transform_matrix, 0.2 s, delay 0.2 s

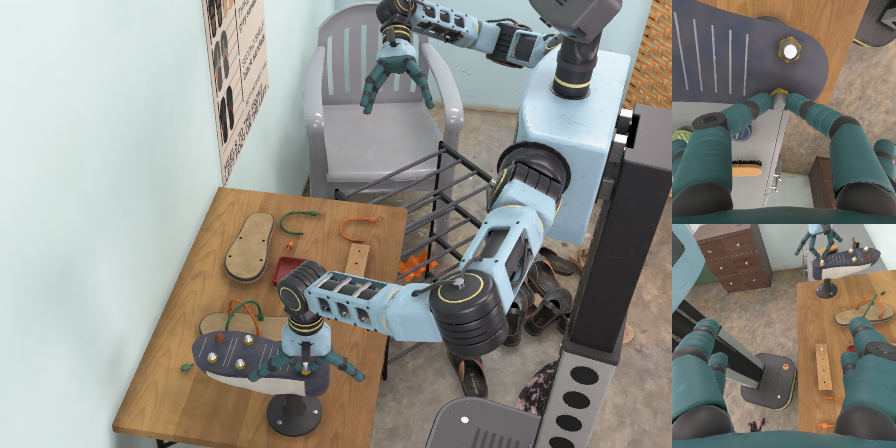R 388 -102 418, -30 80 -51, 95 24 -19, 112, tips 19 -66 131, 19 66 131, -19 66 131, -19 -66 131. L 362 442 184, 0 -1 -100, -93 -38 0, 10, tips 19 8 131, 19 -18 132, -19 -95 113, -19 92 115. Base. Camera -13 1266 1341, 27 -70 -66, -93 -37 0
right matrix: 0.034 0.952 -0.303 0.388 0.544 0.237 0.805 -0.102 0.838 -0.193 -0.510 0.418; gripper: 0.112; thumb: 0.019 -0.066 0.131; index: 0.019 0.066 0.131; middle: -0.019 0.066 0.131; ring: -0.019 -0.066 0.131
left matrix: 0.378 -0.926 0.000 0.362 -0.926 -0.378 -0.005 0.442 0.005 0.002 -1.000 0.184; gripper: 0.010; thumb: 0.019 0.008 0.131; index: 0.019 -0.018 0.132; middle: -0.019 -0.095 0.113; ring: -0.019 0.092 0.115
base: 0.000 0.000 0.000

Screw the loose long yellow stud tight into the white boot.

right matrix: 0.036 0.952 -0.304 0.390 0.545 0.236 0.804 -0.101 0.837 -0.195 -0.511 0.418
left matrix: 0.625 -0.781 0.000 0.362 -0.781 -0.625 -0.005 0.442 0.004 0.003 -1.000 0.204; gripper: 0.007; thumb: 0.018 0.008 0.131; index: 0.019 -0.015 0.131; middle: -0.019 -0.053 0.131; ring: -0.019 0.052 0.131
base: 0.000 0.000 -0.001
